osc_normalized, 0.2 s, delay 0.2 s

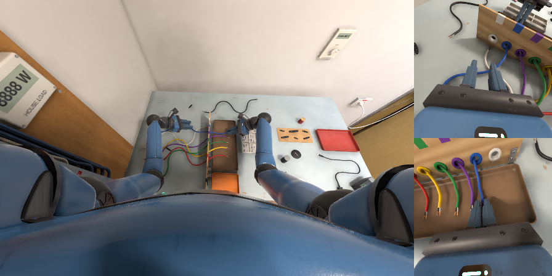R 550 -119 32, 0 73 -68, 100 -1 0, 7. L 571 139 61, 31 -76 -57, -92 -38 0, 28. Base. Camera 95 3 798, 47 2 -88, 5 -100 0

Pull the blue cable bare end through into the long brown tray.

[0.000, 0.000, 0.000, 0.000, 0.000, 0.000, 0.61, 0.000, 0.000, 0.000, 0.000, 0.000, 0.000, 0.41, 0.000, 0.000, 0.000]
